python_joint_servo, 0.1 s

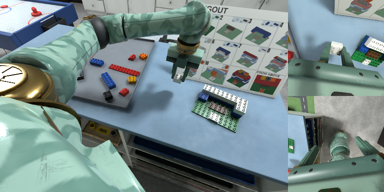R joints 158 75 -98 129 -113 148 -141, 339 -322 296, 0 0 -100, -63 -78 0, 110. L joints 92 50 -71 101 125 -123 116, 548 266 81, 0 0 -100, 41 -91 0, 30. Torso joints 179. Base. Head 50 51. Camera 191 58 444, 41 48 -78, 76 -65 0
right.servo_j([2.755, 1.314, -1.717, 2.248, -1.964, 2.589, -2.459])
right.gripper.move(0.110)
left.servo_j([1.602, 0.867, -1.240, 1.760, 2.183, -2.153, 2.031])
left.gripper.move(0.030)
torso.move(0.179)
base.move(0.000, 0.000, 0.000)
head.move(0.866, 0.893)

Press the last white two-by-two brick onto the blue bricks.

right.servo_j([2.755, 1.314, -1.716, 2.248, -1.962, 2.588, -2.459])
left.servo_j([1.629, 0.693, -1.267, 1.651, 2.154, -2.151, 2.019])
left.gripper.move(0.000)
